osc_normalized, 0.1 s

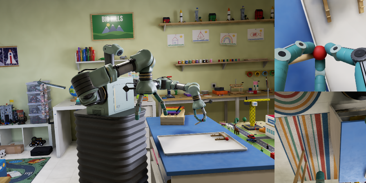R 444 -274 330, 0 0 -100, 0 100 0, 142, tips 0 -82 147, 71 41 147, -71 41 147. L 419 558 120, 27 2 -96, 74 -64 19, 17, tips 0 16 146, 15 -9 147, -13 -8 146. Base. Camera 1025 -1243 557, -54 83 -11, 84 54 -5

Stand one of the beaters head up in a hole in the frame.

[0.000, 0.000, 0.000, 0.000, 0.000, 0.000, -1.00, 0.000, 0.000, 0.000, 0.000, 0.000, 0.000, 0.000, 0.000, 0.000, -0.095, 0.066, 0.043, -0.054, -0.078, 0.048, 0.97, 0.000, 0.000, 0.000, 0.000, 0.000, 0.000, 0.000, 0.000, 0.000, 0.000, 0.000, 0.000]
